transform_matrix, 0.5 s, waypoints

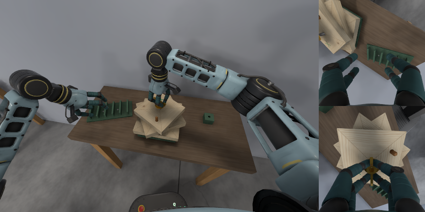R 499 -49 189, -1 0 -100, -71 70 0, 0, tips 19 -9 131, 19 7 131, -19 8 130, -19 -9 131. L 487 219 199, 32 -37 -87, -9 91 -41, 61, tips 19 39 131, 19 -39 131, -19 -39 131, -19 39 131. Base. Head -6 50. Camera 131 -7 602, 64 -7 -77, -11 -99 0
right matrix: -0.704 -0.710 -0.006 0.499 -0.710 0.704 0.000 -0.049 0.004 0.005 -1.000 0.189; gripper: 0.000; thumb: 0.019 -0.009 0.131; index: 0.019 0.007 0.131; middle: -0.019 0.008 0.130; ring: -0.019 -0.009 0.131
left matrix: -0.943 -0.088 0.322 0.487 -0.210 0.906 -0.367 0.219 -0.260 -0.413 -0.873 0.199; gripper: 0.061; thumb: 0.019 0.039 0.131; index: 0.019 -0.039 0.131; middle: -0.019 -0.039 0.131; ring: -0.019 0.039 0.131
base: 0.000 0.000 0.000
head: -0.110 0.872

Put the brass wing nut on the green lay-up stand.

right matrix: -0.706 -0.708 -0.003 0.499 -0.708 0.706 0.004 -0.049 0.000 0.005 -1.000 0.185; thumb: 0.019 0.007 0.123; index: 0.019 -0.017 0.117; middle: -0.019 -0.014 0.118; ring: -0.019 0.014 0.118
left matrix: -0.943 -0.088 0.322 0.487 -0.210 0.906 -0.367 0.218 -0.260 -0.413 -0.873 0.199; gripper: 0.062
base: 0.000 0.000 0.001
